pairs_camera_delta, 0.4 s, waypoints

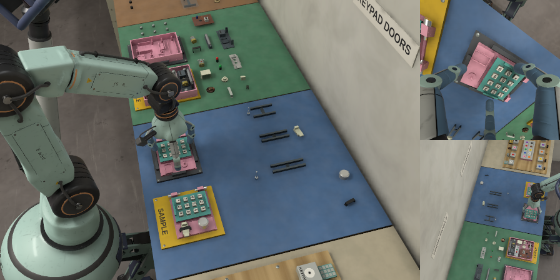R -99 30 1185, 6 65 76, -23 -73 64, 95, tips 0 -55 147, 48 27 147, -49 28 147. Base. Camera 936, -6 -67 -74

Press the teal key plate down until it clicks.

position x=+0 y=+0 z=+2 rotation rx=-0.9 ry=+0.0 rz=+0.1 grip=-21 thumb thumb_x=+0 thumb_y=+3 thumb_z=+0 index index_x=-10 index_y=-5 index_z=+0 middle middle_x=+10 middle_y=-5 middle_z=+0 | base forward=+0 left=+0 turn_left=+0.0
